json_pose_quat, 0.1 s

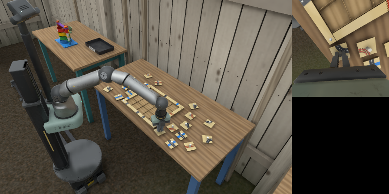R 615 -360 811, 0 0 -100, 100 -1 0, 10. Base. Camera 285 -1169 1809, 22 74 -64, 96 -28 0
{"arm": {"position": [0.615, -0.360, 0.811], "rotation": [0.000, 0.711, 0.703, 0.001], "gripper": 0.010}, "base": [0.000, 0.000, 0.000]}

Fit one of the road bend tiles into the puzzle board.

{"arm": {"position": [0.614, -0.358, 0.833], "rotation": [0.000, 0.702, 0.713, 0.001], "gripper": 0.000}}
